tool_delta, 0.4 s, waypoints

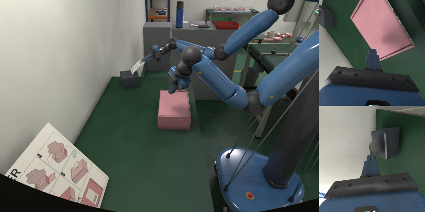R -106 493 1259, -87 42 -26, 41 91 12, 0. L 56 462 805, -28 88 38, 52 47 -71, 0. Base. Camera 648, 0 56 83, 100 1 0

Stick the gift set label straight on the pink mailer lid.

R368471453478500503499 L500500500500500500501 B500500500
